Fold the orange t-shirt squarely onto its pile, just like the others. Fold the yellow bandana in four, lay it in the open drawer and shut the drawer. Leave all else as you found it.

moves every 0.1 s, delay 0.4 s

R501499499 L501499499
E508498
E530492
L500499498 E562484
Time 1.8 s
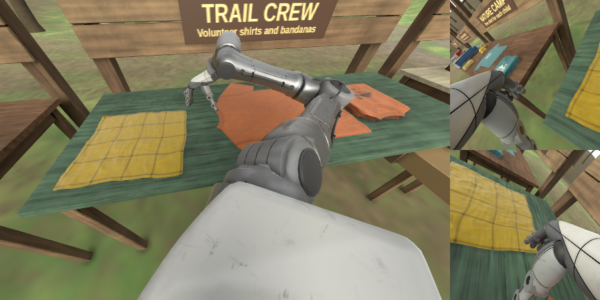C547 R477585388500600500408500538104t509490633i525612635m507613635r489613631e582561357 L362564295500600500592500461104t509510633i525388635m506387635r489387631e377521198 E432547

E597476
E625469
E645464
E652462
E648463
E631467
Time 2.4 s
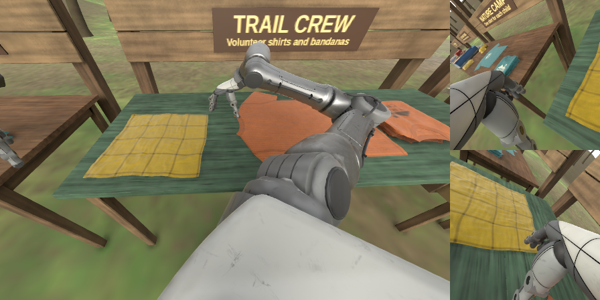C543 R520586388500600500421500561104t509490633i525612635m507613635r489613631e612563330 L384565328500600500579500439104t509510633i525388635m506387635r489387631e373523230 E447543

E603474
E567483
hold
hold
hold
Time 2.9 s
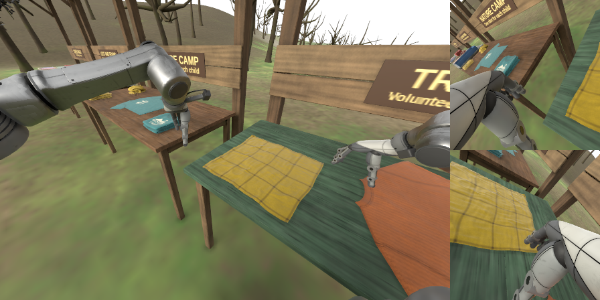C533 R623591329500600500484500599104t509490633i525612635m507613635r489613631e651567223 L483569378500600500516500401104t509510633i525388635m506387635r489387631e409527314 E490532

hold
hold
hold
hold
E491500
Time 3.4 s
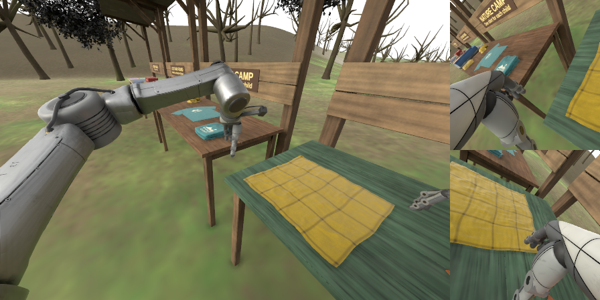C530 R639592306500600500502500600104t509490633i525612635m507613635r489613631e648568197 L510570378500600500498500400104t509510633i525388635m506387635r489387631e425528328 E500530

E470499
E440497
E408495
E379493
E356491
E341491
E336490
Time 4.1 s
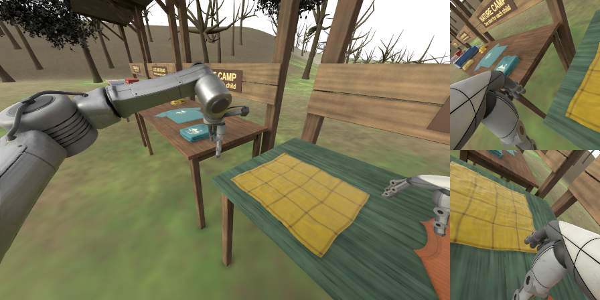C530 R621592331500600500482500598104t509490633i525612635m507613635r489613631e651568226 L480571377500600500518500402104t509510633i525388635m506387635r489387631e407528312 E489529

E340491
E354491
E376493
E405494
E439497
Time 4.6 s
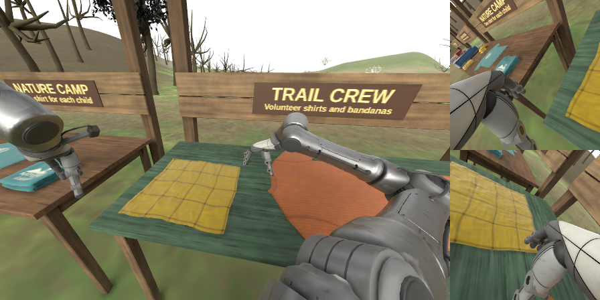C527 R522593385500600500422500562104t509490633i525612635m507613635r489613631e614569326 L386572328500600500578500437104t509510633i525388635m506387635r489387631e373529230 E448527

hold
hold
hold
hold
hold
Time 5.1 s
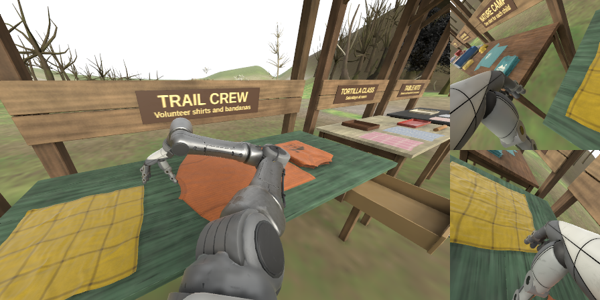C525 R433594373500600500401500511104t509490633i525612635m507613635r489613631e543570372 L349572252500600500599500489104t509510633i525388635m506387635r489387631e390530163 E416525

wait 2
R501496499 L501497499
R501492499e499493501 L501492499e500494502
R501486498e499486500 L501486499e499488502
R501480498e499479500 L501480499e499482501
R501475499e499476501 L502476499e500478502
R501473499e497477501 L501473499e501477502
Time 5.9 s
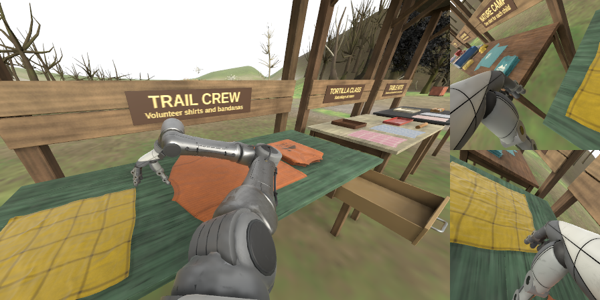C525 R430593371500600500400500509104t509490633i525612635m507613635r489613631e539570373 L348572248500600500600500491104t509510633i525388635m506387635r489387631e392530160 E414525

R501475499e497478501 L501475499e500479502
R501475499e498477501 L501476499e500479502
R501478499e499479501 L501479498e500481501
R501482499e499481500 L501482498e499483501
R501479499e499479500 L501480499e499481502
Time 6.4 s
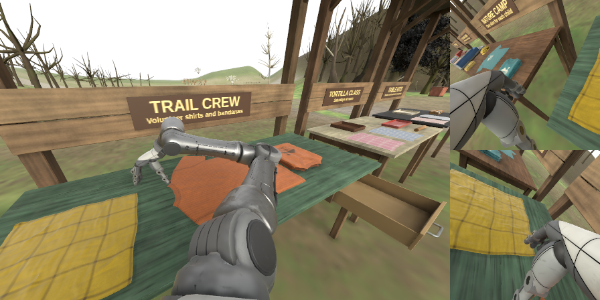C525 R430592371500600500400500509104t509490633i525612635m507613635r489613631e539569374 L348571248500600500600500491104t509510633i525388635m506387635r489387631e392529160 E414525

R501476499e499477501 L501477499e500478502
R501479499e499479501 L501479499e500480502
R501480499e499481501 L502480499e499482502
R501479499e499479500 L501479499e499481502
R501477499e499477500 L501477499e500479502
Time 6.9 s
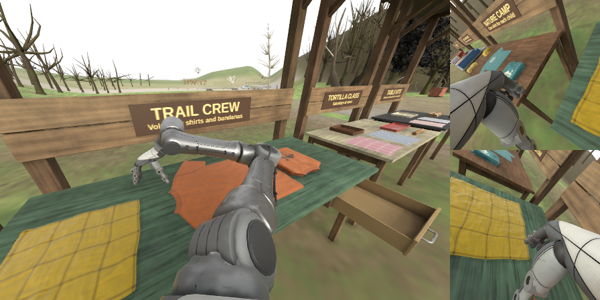C525 R430592371500600500400500509104t509490633i525612635m507613635r489613631e539568374 L348571248500600500600500491104t509510633i525388635m506387635r489387631e393528160 E414525

R501479498e499479500 L501480498e500481501
R501479498e499480501 L502480498e499481501
R501478499e499478500 L501478499e499480502
R501477499e499476500 L501476499e499478502
R501480499e500476500 L501480499e499479502
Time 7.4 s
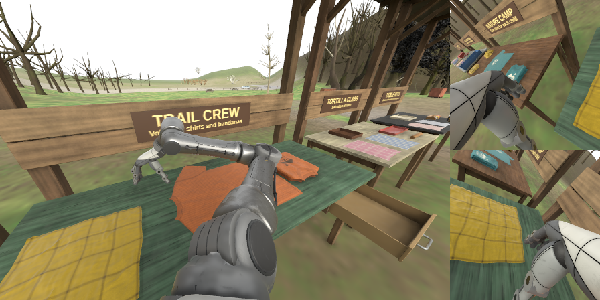C525 R430592371500600500400500509104t509490633i525612635m507613635r489613631e539569373 L348571248500600500600500491104t509510633i525388635m506387635r489387631e393529160 E414525

R501485499e500481500 L501485499e499484501
R501491499e500489500 L501492499e499493502
Le500498502
hold
hold
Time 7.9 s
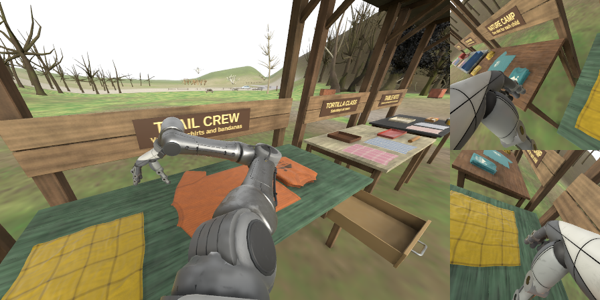C525 R430593371500600500400500509104t509490633i525612635m507613635r489613631e539569373 L348572248500600500600500491104t509510633i525388635m506387635r489387631e392529160 E414525

hold
L502498498
B499498498
B496493491
B492486481
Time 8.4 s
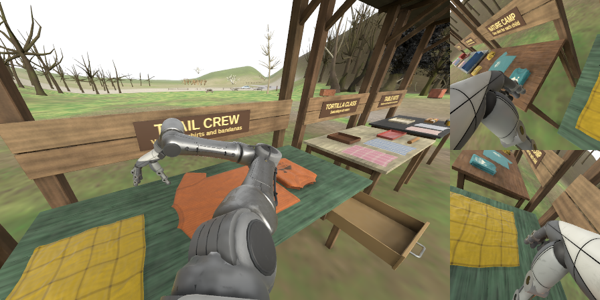C525 R430593371500600500400500509104t509490633i525612635m507613635r489613631e539570373 L348573248500600500600500491104t509510633i525388635m506387635r489387631e392530160 E414525

B487479471
B483471462
B478464452
B474458444
B470454436
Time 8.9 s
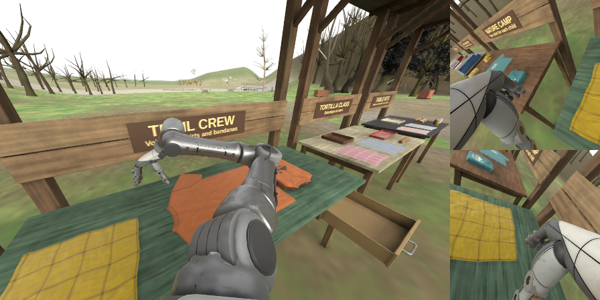C525 R430593372500600500400500509104t509490633i525612635m507613635r489613631e538570374 L349573249500600500600500491104t509510633i525388635m506387635r489387631e393530159 E414525

B467449430
B465446425
B463443421
B461441417
B460440416
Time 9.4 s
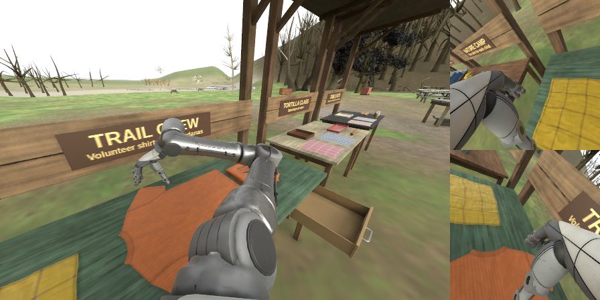C525 R430593372500600500400500509104t509490633i525612635m507613635r489613631e535570371 L349573248500600500600500491104t509510633i525388635m506387635r489387631e393529155 E414525

B459439415
B460439416
B462441419
R501498497 B463444422
B466448427
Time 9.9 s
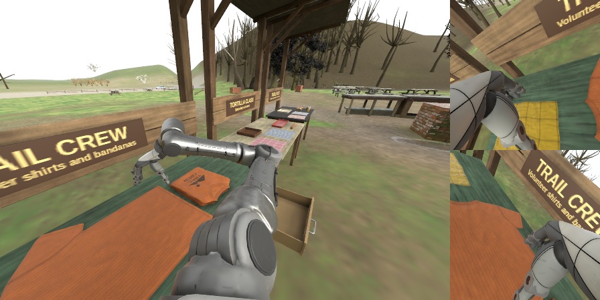C525 R430593371500600500400500509104t509490633i525612635m507613635r489613631e540570373 L349572248500600500600500491104t509510633i525388635m506387635r489387631e393529159 E414525

B469451433
B472456440
B476461447
B480468456
L500499497 B485475465
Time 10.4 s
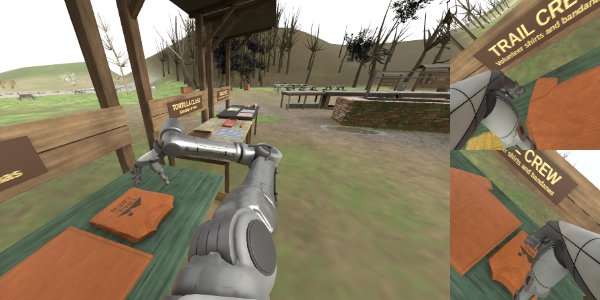C525 R430593371500600499400500509104t509490633i525612635m507613635r489613631e534570370 L349572247500600499600500491104t509510633i525388635m506387635r489387631e392530153 E414525

B489482476
B494489486
hold
hold
hold
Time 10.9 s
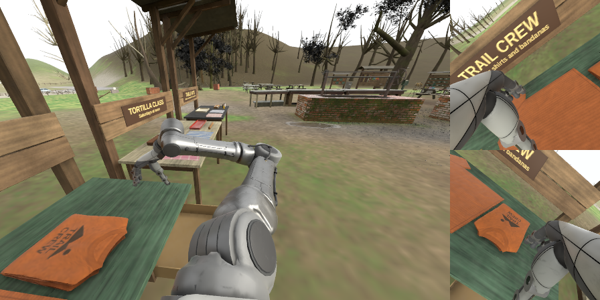C525 R429593370500600499400500509104t509490633i525612635m507613635r489613631e538570372 L348572247500600499600500491104t509510633i525388635m506387635r489387631e392530158 E414525

hold
hold
hold
hold
hold
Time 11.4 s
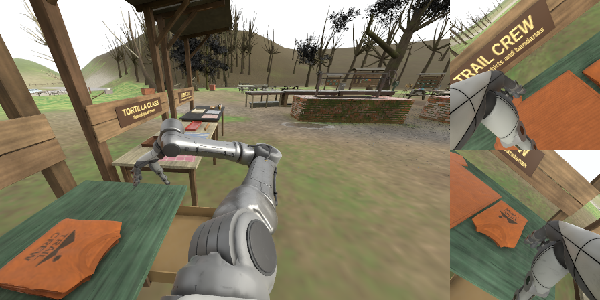C525 R430593371500600500400500509104t509490633i525612635m507613635r489613631e539570374 L348573248500600500600500491104t509510633i525388635m506387635r489387631e393530160 E414525

hold
L501499499 E511503
E535509
E567518
E600527
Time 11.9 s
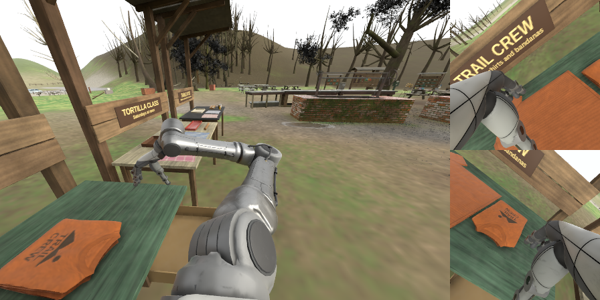C525 R430593371500600500400500509104t509490633i525612635m507613635r489613631e539570373 L348572248500600500600500491104t509510633i525388635m506387635r489387631e392530160 E414525

L501499498 E628534
E647540
E656542
E654542
E640538
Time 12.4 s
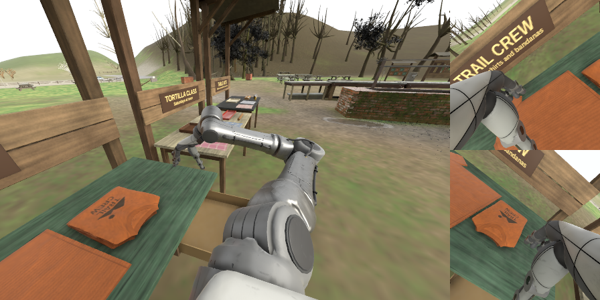C531 R484591387500600500410500543104t509490633i525612635m507613635r489613631e588568350 L366570299500600500590500457104t509510633i525388635m506387635r489387631e376527201 E434531

E616531
E583522
E548513
hold
hold
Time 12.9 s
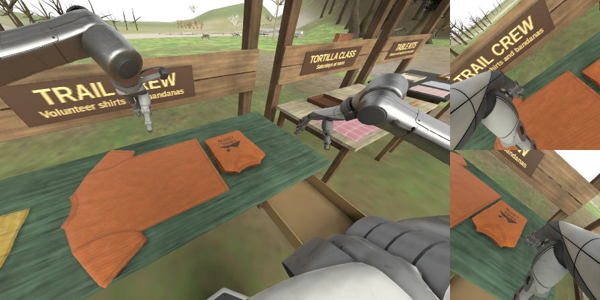C543 R599586353500600500464500593104t509490633i525612635m507613635r489613631e649563256 L453565373500600500535500407104t509510633i525388635m506387635r489387631e393523295 E478542

hold
hold
hold
hold
R496501500t500502501i500498501m500498500r500498500 L496503495t500498501i500502501m500502500r500502500
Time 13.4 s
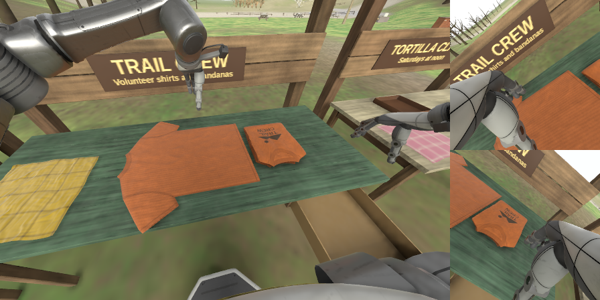C545 R619585335500600500480500598104t509490633i525612635m507613635r489613631e651562231 L478564379500600500519500402104t509510633i525388635m506387635r489387631e406522312 E488545

R491505501t501505501i500494501m500494500r500494500 L493507491t501494501i500506501m500506500r500506500
R484508502t501508500i500491500m500491500r500491500 L489513486t501491500i500509500m500509500r500509500
R479511503t502510500i500492499m500490500r500490500 L486517483t502490500i500508499m500510500r500510500
R475514505t502510500m500489500r500490500 L483521479t502490500m500511500r500510500
R473517507t502510500i500495499m500489500r500490500 L482523477t502490500i500505499m500511500r500511500
R472518507t502510500i500493500m500489500r500489500 L481525475t502490500i500507500m500511500r500511500
R472517506t501504500i500490500m500495500r500495500 L481525476t501496500i500510500m500505500r500505500
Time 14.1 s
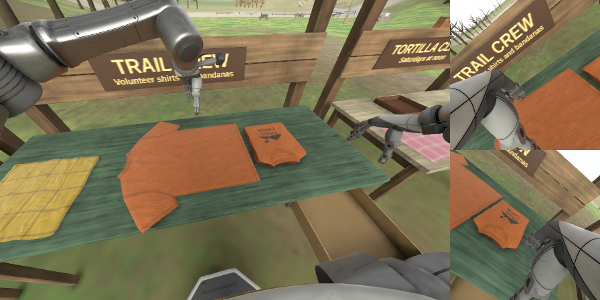C545 R613589337500600500481500598087t510499634i525601636m506603635r489604631e652561233 L474569374500600500519500402087t510500634i525399636m506397635r489396631e400524310 E488545

R471517506t501504500i500494500m500495500r500495500 L481525475t501496500i500506500m500505500r500505500
R471517507t501504500i500495500r500497500 L481525476t501496500i500505500
R472518507t500501500i500499500m500499500r500497500 L481525476t500496500m500502500r500503500
R472518506t500509500i500494500m500497500 L481525476t501485499i500509500m500505500
R471518506t500501500i500499500m500499500e497479529 L481525476t499500500i500501500m500501500
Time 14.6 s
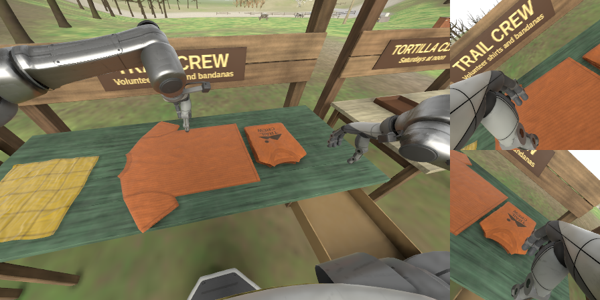C545 R599599341500600499481501598064t512510634i525590635m506590635r489591631e652557242 L465583362500600500519501402063t512489634i525409635m506410635r489409631e388529305 E488545

R471517507t500506500i500496500m500498500e495476533 L481525475i500499500
R472517507t500498500i500501500m500501500 L481524476i500497500
R473516506 L481524476
R474517506 L481525476
R473517507 L481525476
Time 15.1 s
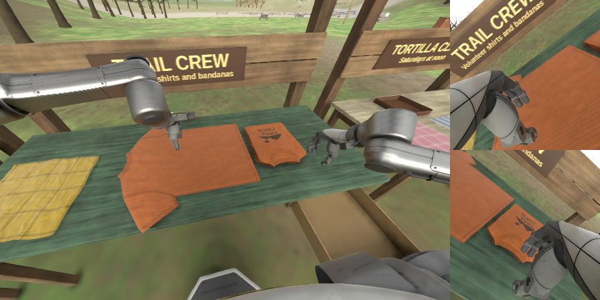C545 R586607345500600499481501598054t513516634i525587635m506587635r489588631e652551253 L456594352500600500519500402051t513481634i525415635m506414635r489412631e379534300 E488545

R471518507t500499500 L481525476
R471518506 L481525476
R471518506 L481525476
R470518506 L481525475
R470518507 L481525475
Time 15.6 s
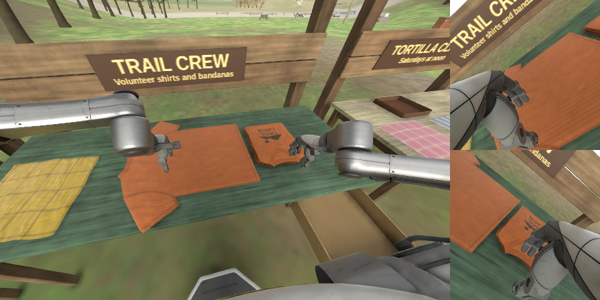C545 R571618350500600500481500598056t513515634i525587635m506588635r489588631e648559272 L446610339500600500519500402057t513486634i525413635m506413635r489412631e368542290 E488545

R471518507 L481525475
R472518506 L481525476
R473517506 L481525476
R472517507 L481526475
R472517507 L482525476
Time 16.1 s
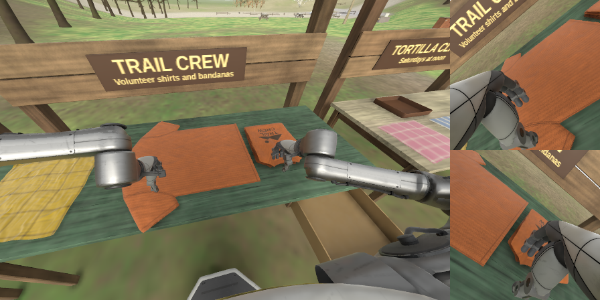C545 R556628354500600499481501598057t513515634i525587635m506588635r489588631e639583285 L436623327500600500519500402057t513486634i525413635m506413635r489412631e360548279 E488545

R474516506 L483523478
R478514505 L485519481
R484511504 L489515485
R489507502 L493510489
R494504501 L497505493
